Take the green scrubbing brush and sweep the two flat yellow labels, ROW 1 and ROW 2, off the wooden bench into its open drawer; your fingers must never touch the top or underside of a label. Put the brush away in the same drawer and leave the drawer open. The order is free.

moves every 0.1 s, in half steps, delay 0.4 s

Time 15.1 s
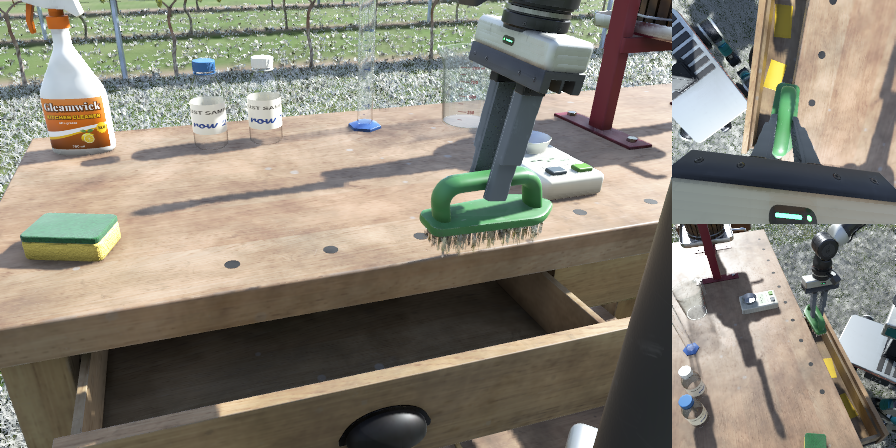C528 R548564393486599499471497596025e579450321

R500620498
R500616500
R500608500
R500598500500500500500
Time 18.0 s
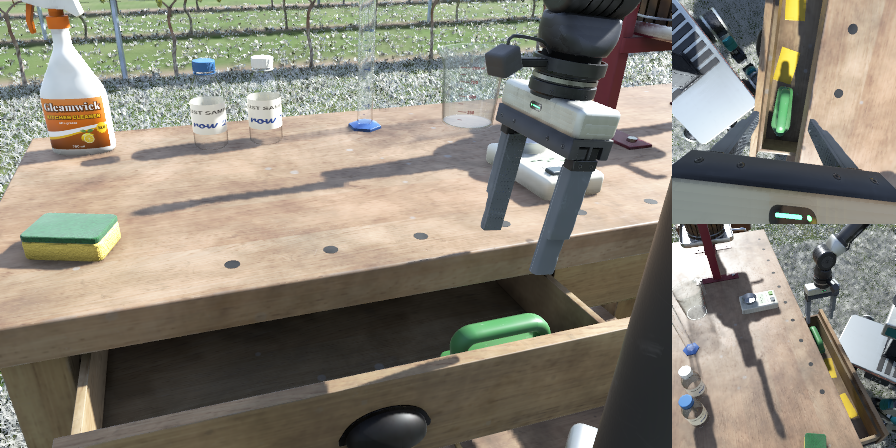C528 R553573390487599496472500596101e581451322

hold
R500500500
hold
hold
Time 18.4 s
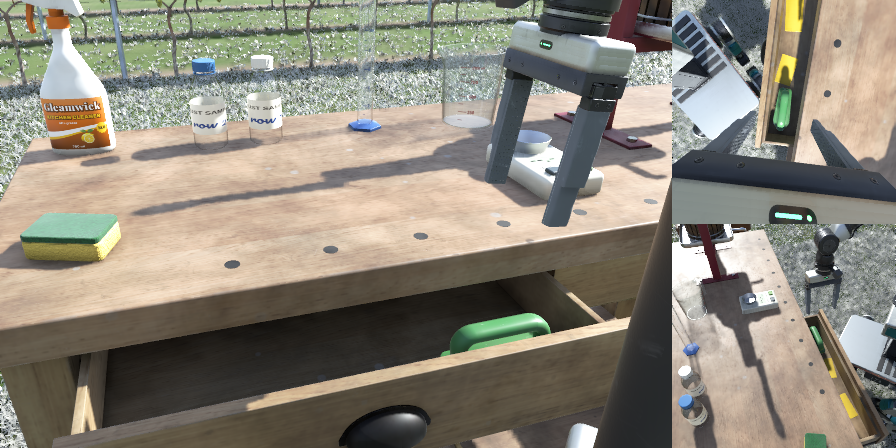C528 R553562390487599496472500596102e579449318

hold
hold
hold
hold
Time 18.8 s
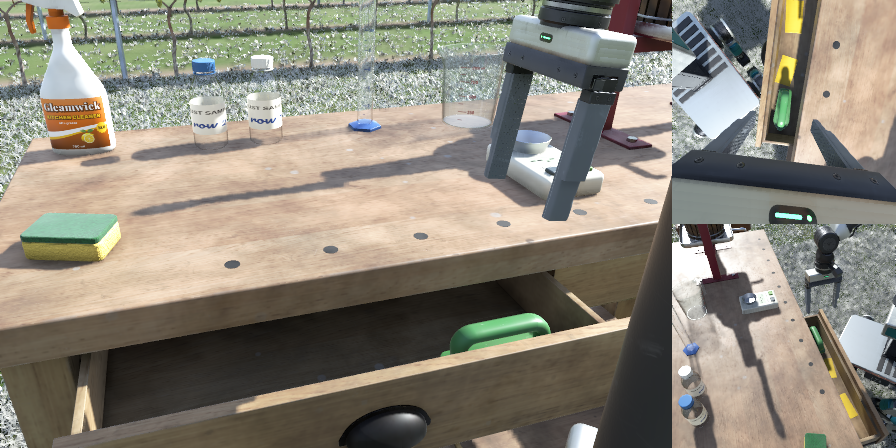C528 R552561390487599496472501596102e579449318

hold
hold
hold
hold
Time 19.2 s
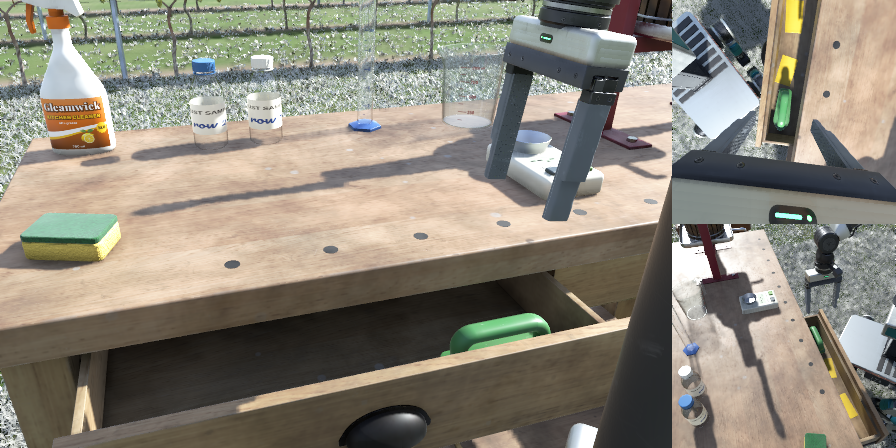C528 R553562390487599496472501596102e579449318

done
